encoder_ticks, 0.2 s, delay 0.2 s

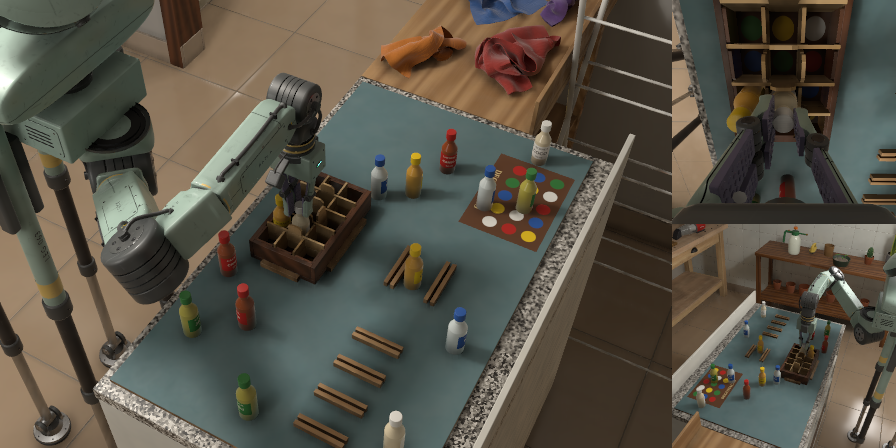R joints 48 109 -65 132 121 -94 0, 508 132 124, 0 0 -100, 100 0 0, 18. Torso joints 614. Base. Camera 1096 -781 1273, -33 58 -74, 87 49 0
2589,3291,1306,3549,3420,976,2046,18,614,0,0,2048

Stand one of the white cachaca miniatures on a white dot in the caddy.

2589,3289,1306,3548,3421,976,2045,33,614,0,0,2048
